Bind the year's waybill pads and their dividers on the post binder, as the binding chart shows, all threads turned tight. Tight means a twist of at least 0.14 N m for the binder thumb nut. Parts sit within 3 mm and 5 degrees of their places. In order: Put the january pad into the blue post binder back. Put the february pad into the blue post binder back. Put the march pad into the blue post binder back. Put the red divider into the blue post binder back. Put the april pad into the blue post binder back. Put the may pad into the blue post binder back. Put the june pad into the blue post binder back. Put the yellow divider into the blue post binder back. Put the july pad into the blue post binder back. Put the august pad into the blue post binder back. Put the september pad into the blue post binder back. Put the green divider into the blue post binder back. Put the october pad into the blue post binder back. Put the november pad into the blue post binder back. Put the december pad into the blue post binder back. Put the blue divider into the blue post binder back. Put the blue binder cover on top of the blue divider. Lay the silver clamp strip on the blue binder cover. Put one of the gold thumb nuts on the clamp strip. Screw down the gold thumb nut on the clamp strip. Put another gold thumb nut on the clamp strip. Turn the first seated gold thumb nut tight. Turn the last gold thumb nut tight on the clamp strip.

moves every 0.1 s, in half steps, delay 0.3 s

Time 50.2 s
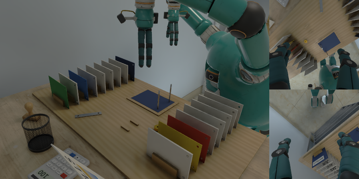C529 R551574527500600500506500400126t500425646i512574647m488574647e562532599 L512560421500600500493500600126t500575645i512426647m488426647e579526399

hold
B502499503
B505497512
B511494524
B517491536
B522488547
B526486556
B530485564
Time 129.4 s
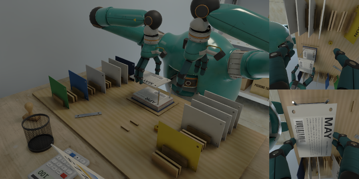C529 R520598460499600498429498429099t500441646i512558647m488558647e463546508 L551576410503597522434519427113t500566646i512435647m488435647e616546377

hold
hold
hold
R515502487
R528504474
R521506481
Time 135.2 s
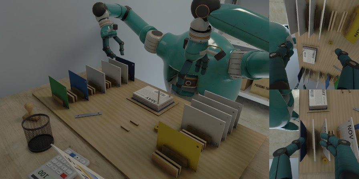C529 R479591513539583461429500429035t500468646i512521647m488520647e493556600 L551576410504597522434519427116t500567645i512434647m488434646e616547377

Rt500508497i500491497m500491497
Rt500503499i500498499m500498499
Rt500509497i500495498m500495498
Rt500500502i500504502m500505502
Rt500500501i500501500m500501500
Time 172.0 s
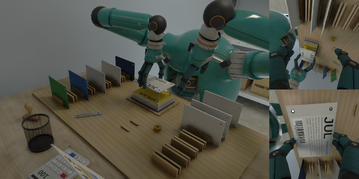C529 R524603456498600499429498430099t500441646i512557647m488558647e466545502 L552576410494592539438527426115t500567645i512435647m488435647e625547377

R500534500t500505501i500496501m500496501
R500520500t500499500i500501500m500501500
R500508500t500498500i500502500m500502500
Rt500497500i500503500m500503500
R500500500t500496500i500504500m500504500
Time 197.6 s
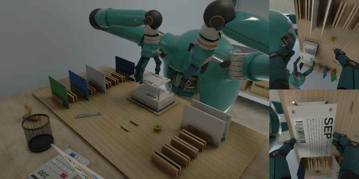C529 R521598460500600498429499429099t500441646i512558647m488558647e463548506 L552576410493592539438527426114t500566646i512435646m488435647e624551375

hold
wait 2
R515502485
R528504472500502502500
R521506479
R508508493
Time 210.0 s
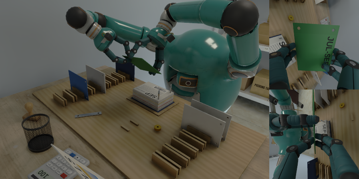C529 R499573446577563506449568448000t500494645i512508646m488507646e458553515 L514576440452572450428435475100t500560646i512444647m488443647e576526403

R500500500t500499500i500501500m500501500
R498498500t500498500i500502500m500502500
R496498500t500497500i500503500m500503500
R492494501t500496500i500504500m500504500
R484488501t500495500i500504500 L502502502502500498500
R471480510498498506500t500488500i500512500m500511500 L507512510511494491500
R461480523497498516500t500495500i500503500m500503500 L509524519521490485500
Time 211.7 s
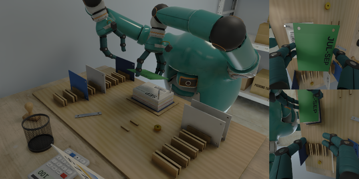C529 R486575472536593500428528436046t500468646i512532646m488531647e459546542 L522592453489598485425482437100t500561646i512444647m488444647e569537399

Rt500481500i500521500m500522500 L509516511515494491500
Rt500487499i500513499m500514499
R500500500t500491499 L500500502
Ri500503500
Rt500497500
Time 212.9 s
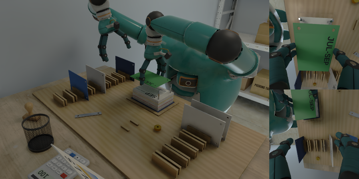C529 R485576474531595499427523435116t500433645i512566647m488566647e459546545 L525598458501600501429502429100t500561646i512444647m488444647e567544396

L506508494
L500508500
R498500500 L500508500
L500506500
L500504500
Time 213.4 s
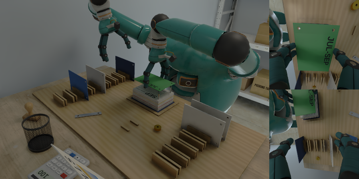C529 R485576474530595499427522435116t500433645i512566647m488566647e459546545 L528600455500600500430500429100t500561646i512444647m488444647e570545392

hold
L500502498
hold
L502502500
hold
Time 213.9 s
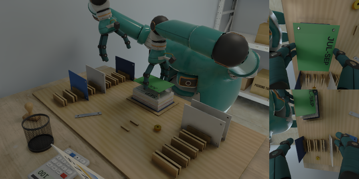C529 R485576474530595499427522435116t500433645i512566647m488566647e459546544 L528601455500600500430500429100t500561646i512444647m488444647e570546392

L500502502
hold
hold
hold
L498502498
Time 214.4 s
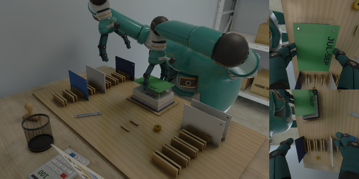C529 R485576474530595499427522435116t500433645i512566647m488566647e459546544 L529602455500600500430500429100t500561646i512444647m488444647e570546392

L498504500
L500512500
L500518500
L500520500
L500522500
L500522500e498504500
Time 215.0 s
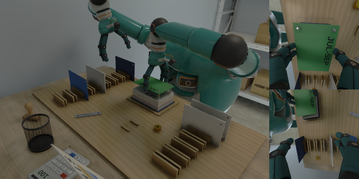C529 R485576474530595499427522435116t500433645i512566647m488566647e459546544 L528604455500600500430500429100t500561646i512444647m488444647e570547392

L500520500t500488501i500509500m500509500
L500514500t500496500i500503500m500503500
L500510500t500501500i500499500m500499500
Lt500502500i500498500m500498500
Lt500503500i500497500m500497500
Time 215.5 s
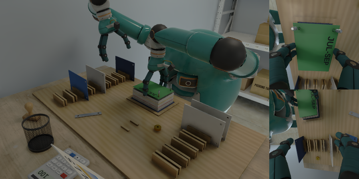C529 R485576474530595499427522435116t500433645i512566647m488566647e459546544 L528610455500600500430500429101t500562646i512444646m488444647e569549391

Lt500504500i500496500m500496500
Lt500505500i500492500m500492500
Lt500503500
Lt500501500
Lt500499500
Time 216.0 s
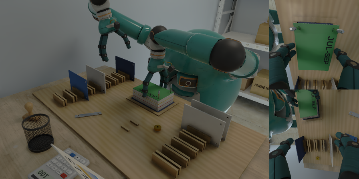C529 R485576474530595499427522435116t500433645i512566647m488566647e459546544 L528610455500600500430500429111t500567645i512438647m488438647e569549391

L500498500
L500486500
L500470500t500498500i500501500m500501500
L502444498t500494501i500504501m500503501
L507424491502500500500t500496500i500503500m500503500
L522418468504500504500t500496500i500505500m500505500
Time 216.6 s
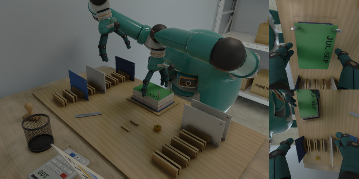C529 R485576474530595499427522435116t500433645i512566647m488566647e459546544 L528607455500600500430500429116t500567645i512434647m488434647e569547392

L538430445509500509500t500494500i500508500m500508500
L551458422513500513500t500491500i500511500m500511500
L560486410515500513500t500492500i500511500m500511500
L564502405515500513500t500493500i500511500m500511500
L564504405513500513500t500494500i500511500m500511500e654538463
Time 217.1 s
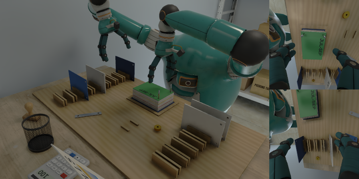C529 R485576474530595499427522435116t500433645i512566647m488566647e459546544 L536589443493600506430500429097t500558646i512444647m488443647e588544383

L564504407513500513500t500494500i500511500m500511500e657532485
L564504407513500513500t500493500i500512500m500511500
L564506405515500515500t500492500i500512500m500512500
L562504406515500515500t500492500i500512500m500512500
L564504405513500513500t500492500i500512500m500512500
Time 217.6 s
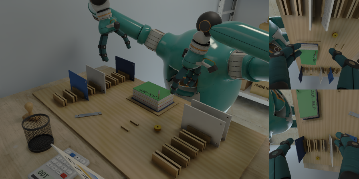C529 R485576474530595499427522435116t500433645i512566647m488566647e459546545 L553589418480596520430500429071t500548646i512460647m488460647e630554375

L562504408513500513500t500489500i500512500m500513500
L555504418513500513500t500488500i500513500m500513500
L546504433511500511500t500488500i500506500m500506500
L525504462t500488500i500506500m500506500
L507502487t500487500
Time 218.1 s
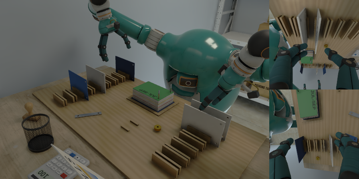C529 R485576474530595499427522435116t500433645i512566647m488566647e459546544 L568590393467588533430500429039t500534646i512478647m488478647e660556388

Lt500497499i500505499m500505499
Lt500497500i500501500m500501500
Lt500497500
Li500499500
hold
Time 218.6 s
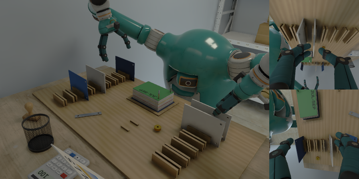C529 R485576474530595499427522435116t500433645i512566647m488566647e459546544 L572591388465587535430500429020t500522645i512484647m488484647e662556390

L500500500
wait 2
R511500491496500506500 L500522500
R525500480491500513500 L498542502500502500500
R538498471485500521500 L500548502
R548496465482500527500 L500544500t500495500i500504500m500505500
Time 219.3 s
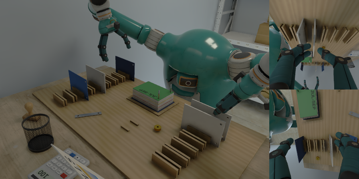C529 R485576474529596499427522435116t500433645i512566647m488566647e459546544 L572591388465587535430500429017t500518646i512483647m488483647e663556390

R551498460480500529500 L500530500i500505500m500506500
R551498458480500529500 L500516500t500494500i500505500m500506500
R551498458480500529500e519462461 L500508500t500494500i500505500m500506500
R551500460480500529500 Lt500495500i500505500m500506500
R551500460480500529500 Lt500494500i500505500m500506500
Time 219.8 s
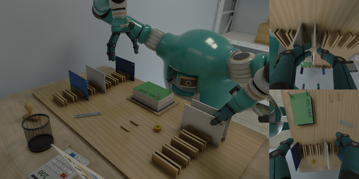C529 R497576465507599484425495434116t500433645i512566647m488566647e462540536 L571602388465587536429501429010t500514646i512487647m488487647e663556391

R549500461480500529500 Lt500500499i500506500m500501499
R549498459480500529500 Lt500493497i500504498m500506497
R549498459480502529500e537472423 Lt500484491i500511494m500513493
R551500460480502529500e545474419 Lt500475486i500516491m500519491
R551502458480500529500 L500496500t500474485i500518490m500520490
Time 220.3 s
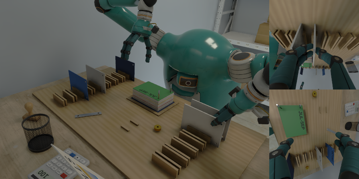C529 R510575453479592467432462438116t500433645i512566647m488566647e470529522 L571602388465587536429500429002t500511646i512491648m488491648e663556391

R551502460482500529500 L498472502t500476486i500518491
R548500463482500527500 L492446507
R534500472485500521500 L477426522
R519500485491500513500 L462412535
R506500494 L455408541
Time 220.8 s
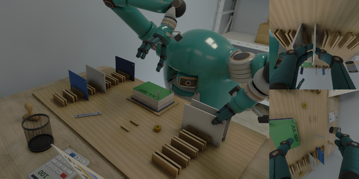C529 R523575441454575452446434448116t500433645i512566647m488566647e486521501 L571598389465587535429500429000t500508645i512492646m488492647e662556390

L453414541504500500500e433496462
L450436533511500491500e417494460
L447460522521500481500e403498459
L448488508526500476500e405502466
L456506499528500474500
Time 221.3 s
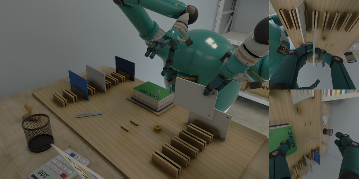C529 R527575438448568448452427452116t500433645i512566647m488566647e490519497 L561576398466587537429502429000t500508645i512492646m488492647e646556380

L460514497528498474500
L458514501528498474500
L453510511528500474500
L446506526526500474500
L435500549524500474500
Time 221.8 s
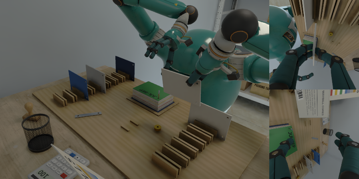C529 R527575438448568448452427452116t500433645i512566647m488566647e490519497 L548574400486580558434536434000t500508645i512492646m488492647e622558373

L430494567523500478500
L440492566517500485500
L456492553511500489500
R502500500 L478494530
hold
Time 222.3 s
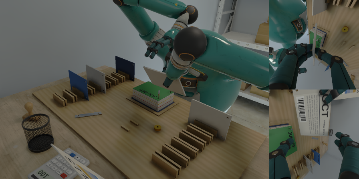C529 R527575438449568448452427452116t500433645i512566647m488566647e490519497 L532574413504566575446565446000t500508645i512492646m488492647e599561374

L500500500
hold
hold
hold
hold
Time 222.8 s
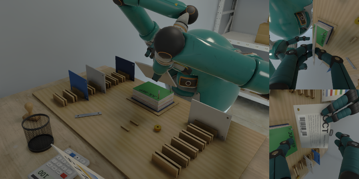C529 R527575438449568448452427452116t500433645i512566647m488566647e490519497 L528573418506563577448568448000t500508645i512492646m488492647e595560375

R495514488490498505500
R491528479480496507500
R488530475486496505500
R487522479t500504500i500497500m500496500
R489512489t500512500i500489500m500488500
R496504496i500489500m500488500e498498504
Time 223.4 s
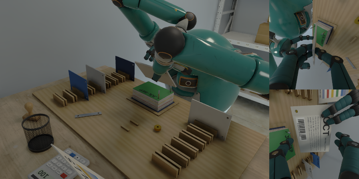C529 R525579434447561441455421458116t500433645i512566647m488566647e490521495 L528573418506563577448568448000t500508645i512492646m488492647e595561375

Rt500508500i500490500m500495500
Rt500499501i500499500m500497501
Rt500507502i500494501m500491501
Rt500516503i500487502m500484502
Rt500520502i500485502m500483501
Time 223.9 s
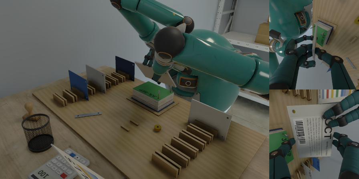C529 R524581432448561441455421458102t500439645i512559647m488559646e489522495 L528573418506563577448568448000t500508645i512492646m488492647e595561375

Rt500521501i500483501m500481501
Rt500522500
hold
Lt500482491i500514493m500515493
Lt500494497i500505498m500505498
L500498498t500501500i500499500m500499500
Lt500502500i500498500m500498500
L500496496t500503500i500497500m500497500
L499492490t500504500i500496500m500496500
R500500502500500498500 L501488484
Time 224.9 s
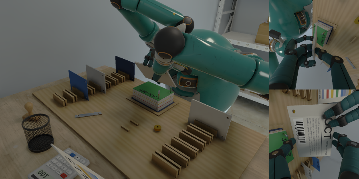C529 R524581432448561441455421458099t500441646i512557647m488557647e489522495 L528573418506563577448568448002t500510645i512491647m488491647e595561375

R499506510508500493500 L510482473494500500500t500511500i500489500m500489500
R496512522515500487500 L520480467484502503500t500503500i500497500m500496499
R494516530523500480500 L535492478474504508500t500510500i500490500m500490499e536468502
R494520536526500476500 L548508493466506508500t500503500i500497500m500497500e552472498
R495522538528500474500 L554514498462506509500t500511500i500489500m500489500
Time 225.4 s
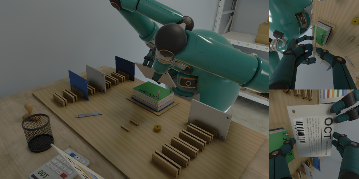C529 R524582434450565444453425455099t500440646i512557647m488557647e486523496 L530570413506566575448566446017t500518645i512483647m488483647e596558375

R493524539530500474500 L554516498462506509500t500503500i500497500m500497500
R493524539530500474500 L554516498462506509500t500510500i500490500m500489500
R493524539528502474500 L552516500464506508500t500503500i500497500m500497500
R493524539528502474500 L544514501470504506500t500511500i500489500m500489500
R493524539530500474500 L534510500476504506500t500516500i500484500m500484500
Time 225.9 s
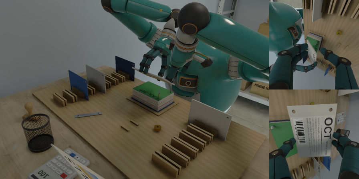C529 R522588445468587463438451438099t500440646i512557647m488557647e475530503 L543573410503587550440541431035t500527646i512475647m488475647e611552375

R492526537530500474500 L518506499t500523500i500476500m500476500
R492524535528500476500 L506502500496502500500t500526500i500473500m500473500
R494518528523500480500e481522515 Lt500520500i500477500m500478500
R495512520515500487500e489512513 Lt500514500i500485499m500485499
R499506510508500493500 Lt500509499m500493499
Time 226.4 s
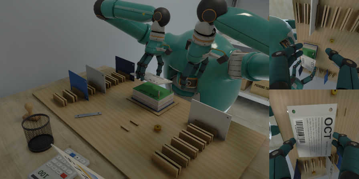C529 R521596456491599489430486430099t500440646i512557647m488557647e467539508 L552576410499595530436523427078t500548646i512453647m488453647e619550375

hold
R500500500
Lt500500499
Lt500499500
hold
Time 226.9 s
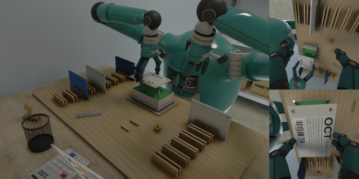C529 R521598460500600499429499429099t500440646i512557647m488557647e465541510 L552576410499595530435522427116t500567645i512434647m488434647e619550375

hold
R515502483502500500500
R528504470
R520506477 L500500498
R506508494
R498508500
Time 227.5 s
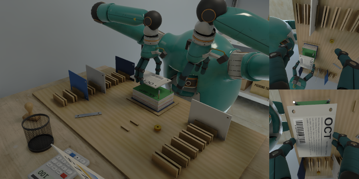C529 R523598458500600500429500429099t500440646i512557647m488557647e467541505 L552576410499595530435522427116t500567645i512434647m488434647e619550375

R498506500
R500504500
R500504502
R500502500
R500502498
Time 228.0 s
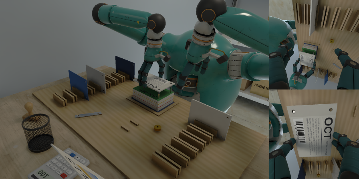C529 R524600456500600500429500429099t500440646i512557647m488557647e467541504 L552576410499595530435522427116t500567645i512434647m488434647e619550375

hold
R502502500
hold
R500502502
hold
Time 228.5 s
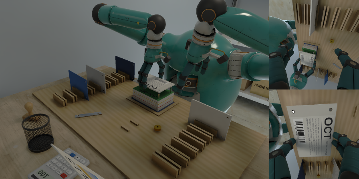C529 R524601456500600500429500429099t500440646i512557647m488557647e467542504 L552576410499595530435522427116t500567645i512434647m488434647e619550375

R500500500
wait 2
R500512500
R500524500
R500530500
R500530500t500517501i500487501m500486501
